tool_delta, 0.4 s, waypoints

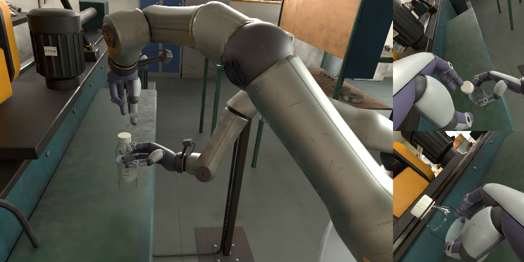R -179 506 788, -90 7 -44, -44 0 90, 49, tips 17 19 137, 25 84 138, 5 84 138, -15 84 134. L -149 323 718, 6 100 -2, 40 -5 -91, 53, tips 17 -17 137, 26 -87 138, 5 -87 137, -11 -30 88. Camera 629, 3 45 89, 100 -7 0

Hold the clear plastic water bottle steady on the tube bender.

R487483508505500500485t505554477i497467490m500483495r501492498 L471456531511497515501t500500500i500500500m500499501r500499500
